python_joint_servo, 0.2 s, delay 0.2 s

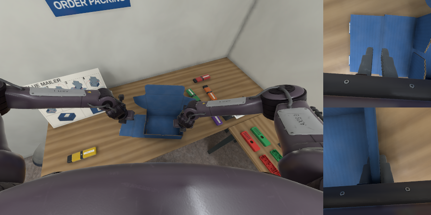R joints 72 30 -119 93 -45 -32 -29, 439 -126 26, 27 -1 -96, -5 -100 0, 8. L joints 87 47 -124 107 -45 -25 -39, 456 206 104, 28 -1 -96, -5 -100 0, 14. Torso joints 760. Base. Head 0 57. Camera 117 0 758, 54 0 -84, 0 -100 0
right.servo_j([1.250, 0.522, -2.069, 1.630, -0.787, -0.553, -0.507])
right.gripper.move(0.008)
left.servo_j([1.524, 0.814, -2.172, 1.862, -0.781, -0.429, -0.684])
left.gripper.move(0.014)
torso.move(0.760)
base.move(0.000, 0.000, 0.000)
head.move(0.001, 1.002)

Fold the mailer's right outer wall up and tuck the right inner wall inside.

right.servo_j([1.217, 0.497, -2.084, 1.576, -0.743, -0.538, -0.531])
right.gripper.move(0.000)
left.servo_j([1.441, 0.987, -2.154, 1.755, -0.679, -0.344, -0.956])
torso.move(0.757)
